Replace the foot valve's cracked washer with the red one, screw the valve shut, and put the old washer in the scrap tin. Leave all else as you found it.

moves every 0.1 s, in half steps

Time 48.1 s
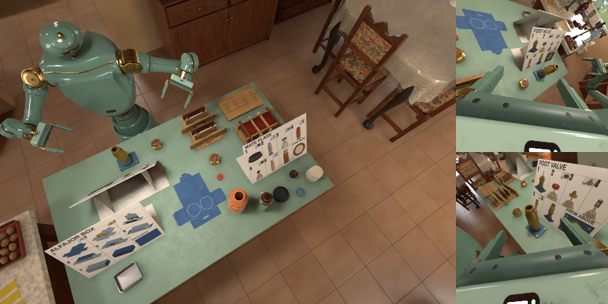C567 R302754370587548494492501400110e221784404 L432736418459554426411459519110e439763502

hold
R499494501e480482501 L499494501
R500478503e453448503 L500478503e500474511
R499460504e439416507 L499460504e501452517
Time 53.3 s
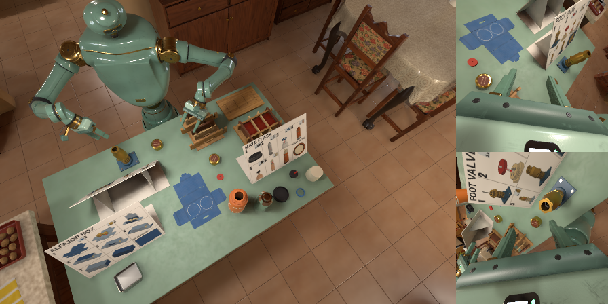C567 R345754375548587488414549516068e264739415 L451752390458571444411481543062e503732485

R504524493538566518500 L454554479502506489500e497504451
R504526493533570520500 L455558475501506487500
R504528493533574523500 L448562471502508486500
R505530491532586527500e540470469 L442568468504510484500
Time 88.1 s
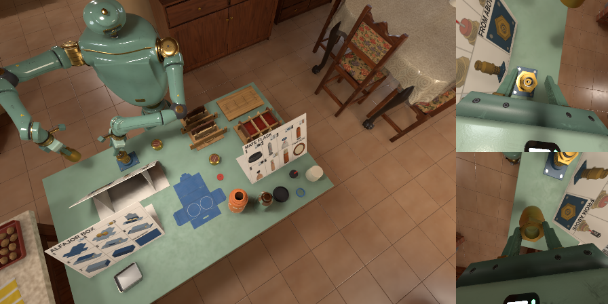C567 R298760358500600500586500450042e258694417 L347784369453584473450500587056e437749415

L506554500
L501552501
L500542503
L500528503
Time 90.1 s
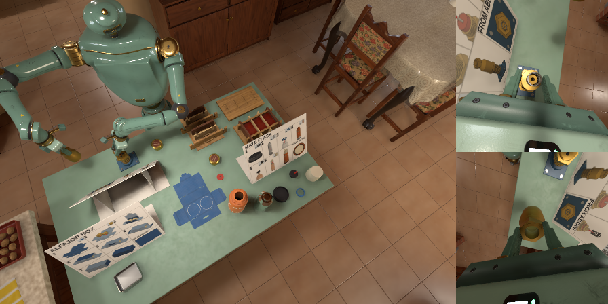C567 R298760358500600500586501450042e258694417 L348785369452583473450500587041e438750416

L501470499
L500486503
L500496503
hold
hold
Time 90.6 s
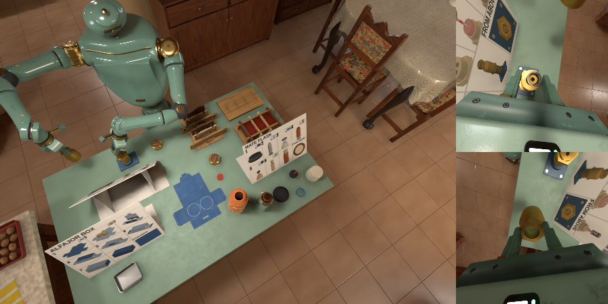C567 R299760358500600500586501450042e258694417 L348782369452584473450500587041e439748414

L508496524499504499500
L517496549500510497500
L527496574500518500500
L532500592501522501500e553516522
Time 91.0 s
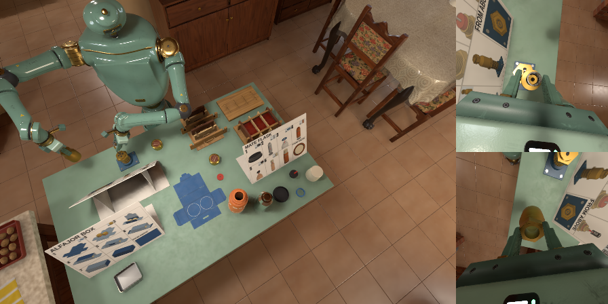C567 R298760358500600500586500450042e258694417 L350782375452584475454501589041e444748416

L533524596501522501500e552530532
L530552588500518500500
L519582564500512500500
L513602542
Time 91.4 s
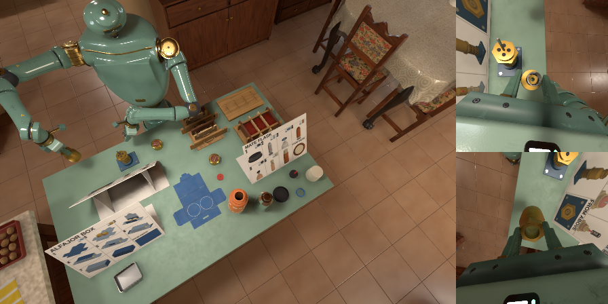C567 R299760358500600500586501450042e258695417 L357792394448584482468501595041e454756424

L510610528
L508608524
L506596520
L503580514
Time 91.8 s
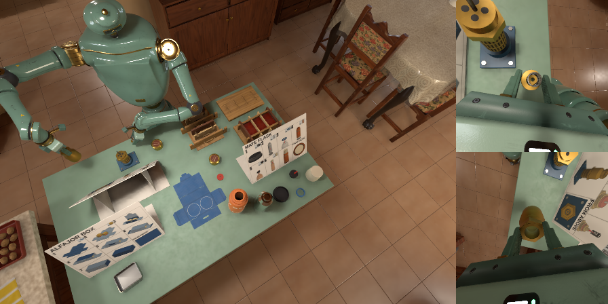C567 R299760358500600500586501450042e258695417 L358814399448584483469500595041e455766433

L502558507
L500540503
L500526500
L501518501
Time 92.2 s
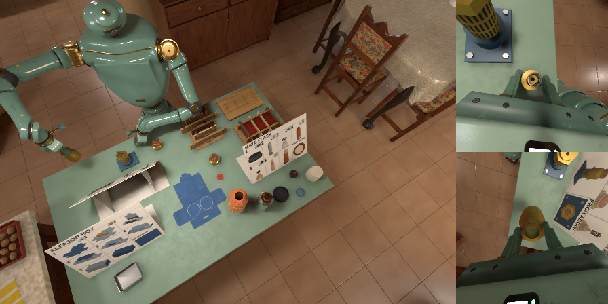C567 R299760358500600500586501450042e258695417 L358824400448584483469500595041e453770436

L501508501
hold
hold
L500498500500500500515
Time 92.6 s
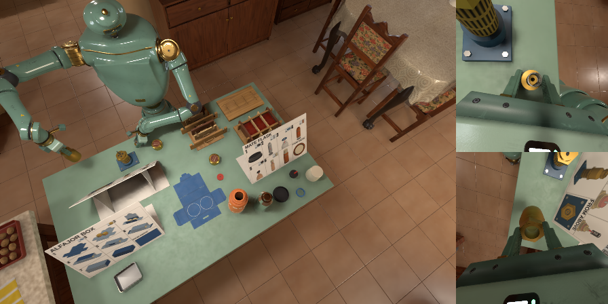C567 R299760358500600500586501450042e258695417 L359826400448584482469501595041e453770437

hold
hold
hold
L500496503
L500476503
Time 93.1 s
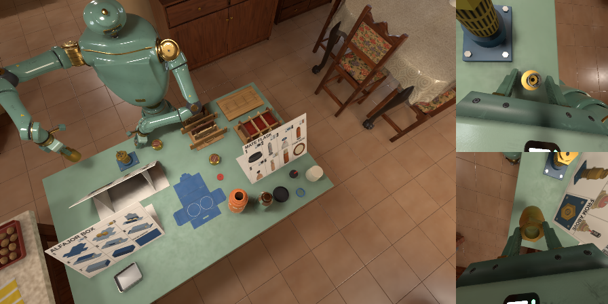C567 R299760358500600500586501450042e258695417 L358825400448584483469500595056e453770436

L503448500500500500504
L510420495501498499500
L522410491501494499500
L554436477504484496500
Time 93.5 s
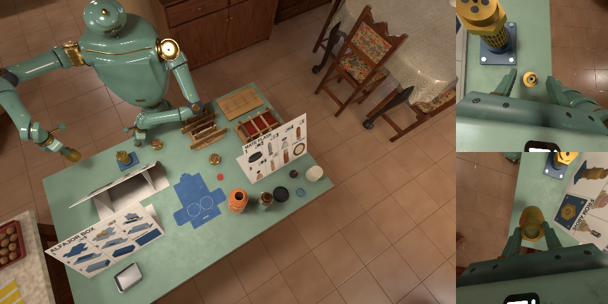C567 R298760358500600500586501450042e258695417 L360811399449584482467500594060e457765432

L589472463505474494500
L607492455507470493500
L611500453507470493500
L610502452504468493500
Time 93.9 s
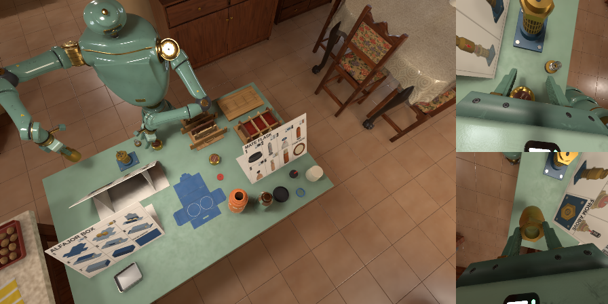C567 R299760358500600500586501450042e258695417 L381807390457587476448498586060e469759436

L609504453503468494500
L611502453501468493500
L611502453500466494500
L611502453501466496500
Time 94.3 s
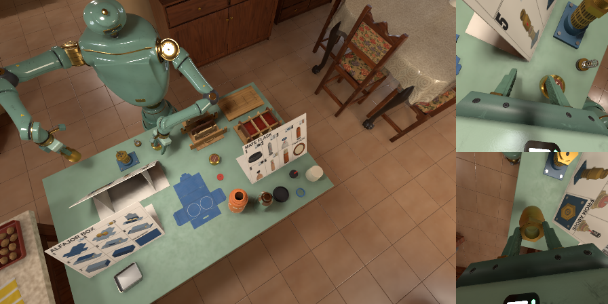C567 R299760358500600500586501450042e258695417 L404807381467589468429500571060e479754442

L609502453500468497500
L610500452498468496500
L611500453497466497500
L611500453497466497500
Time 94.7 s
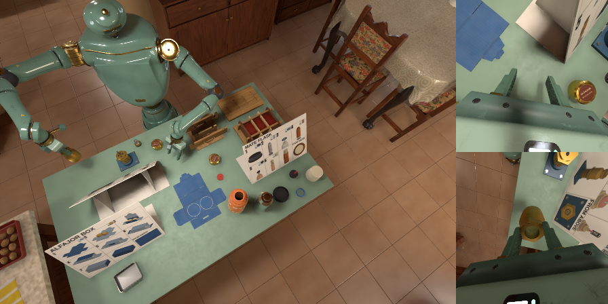C567 R299760358500600500586501450042e258695417 L427807371477589461415501552060e486750448

L611500453496466499500
L611500453494468500500
L610500455493468499500
L610500455493466499500
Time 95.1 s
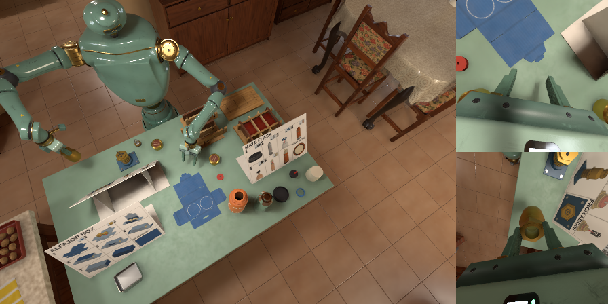C567 R299760358500600500586501450042e258695417 L451807362488588453405503530060e489748451

L610498452492466500500
L610498452490468502500
L611498453490468502500
L610498455489468503500
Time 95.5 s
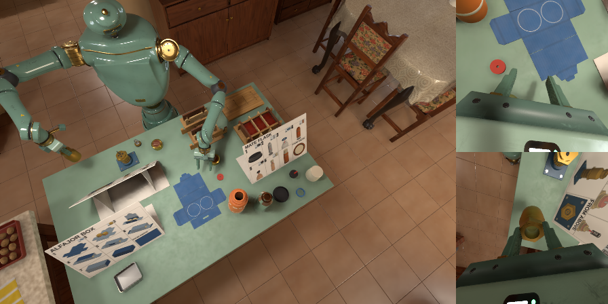C567 R299760358500600500586501450042e258695417 L474807352498584447400502507060e489748451

L600500456489472503500
L572516469493480502500
L545530481494486500500
L518526492
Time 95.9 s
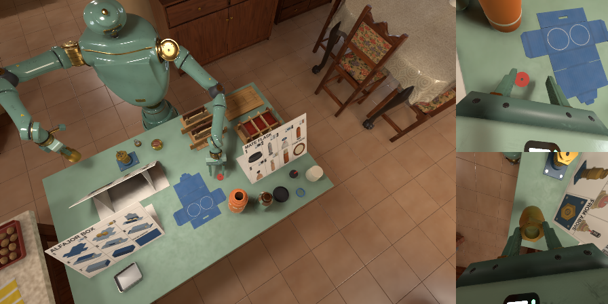C567 R299760358499600500586501450042e258695417 L489809346504582443400500492060e486750448

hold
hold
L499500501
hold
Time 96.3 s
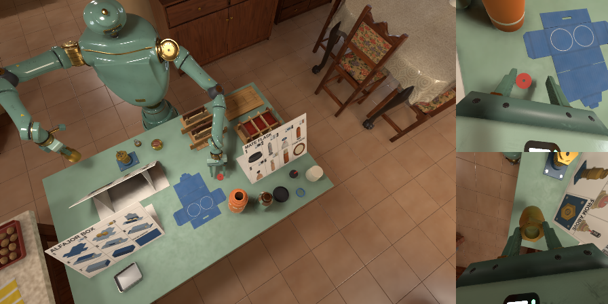C567 R299760358500600500586501450042e258695417 L491811345506581442400500490060e486751448

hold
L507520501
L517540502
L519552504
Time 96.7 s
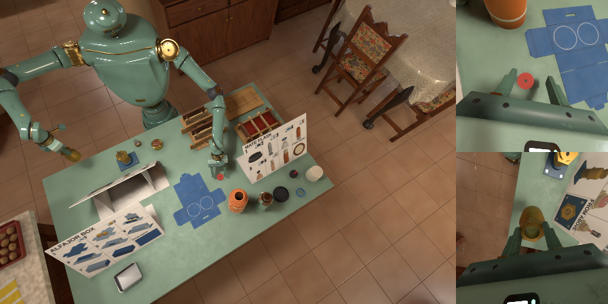C567 R299760358500600500586501450042e258695417 L493816345506581442400500490060e484752447

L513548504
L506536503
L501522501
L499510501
